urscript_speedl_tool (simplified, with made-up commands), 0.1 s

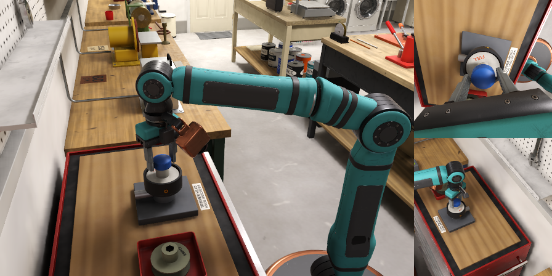R -116 537 783, 0 100 0, 79 0 61, 58. Camera 687, 0 51 86, 100 -1 0

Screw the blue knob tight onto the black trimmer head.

speedl(in_tool([-0.005, 0.000, 0.001, 0.00, -0.02, -1.70]), a=5)
rq_move(121)
